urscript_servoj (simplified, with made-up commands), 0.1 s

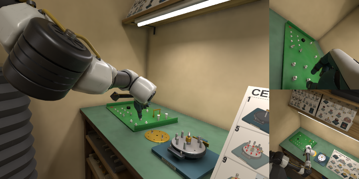R joints -14 53 100 81 -27 -43, 444 -410 84, 38 7 -92, 80 47 37, 8, tips 15 31 125, 15 63 126, 6 44 74, -10 40 66, -21 39 60. Torso joints 426. Base. Camera -167 -672 323, 89 42 -19, 44 -90 4
servoj([-0.2470, 0.9330, 1.7472, 1.4198, -0.4631, -0.7527])
rq_move(234)
set_thumb([0.015, 0.031, 0.125])
set_index([0.015, 0.063, 0.126])
set_middle([0.006, 0.044, 0.074])
set_ring([-0.010, 0.040, 0.066])
set_little([-0.021, 0.039, 0.060])
set_torso([0.426])
set_base([0.000, 0.000, 0.0000])

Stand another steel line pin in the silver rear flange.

servoj([-0.1597, 0.8797, 1.6966, 1.5720, -0.5796, -1.0765])
set_index([0.015, 0.064, 0.126])
set_little([-0.021, 0.039, 0.059])
set_base([0.000, 0.000, -0.0002])
